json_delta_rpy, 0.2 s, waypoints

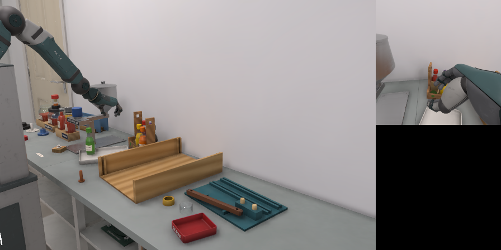R 119 -631 208, 47 -34 -81, -57 -82 2, 36, tips 15 21 124, 24 72 125, 6 73 125. Base. Camera -1130 279 555, 62 -74 -26, -77 -64 0

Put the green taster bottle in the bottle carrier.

{"arm": {"position": {"x": 34.4, "y": 84.1, "z": 4.4}, "rotation": {"roll": -2.7, "pitch": -4.9, "yaw": 0.2}, "grip": 0.37, "thumb": {"thumb_x": 0.2, "thumb_y": 0.1, "thumb_z": 0.0}, "index": {"index_x": 0.0, "index_y": -0.1, "index_z": 0.0}, "middle": {"middle_x": 0.0, "middle_y": 0.6, "middle_z": 0.1}}}
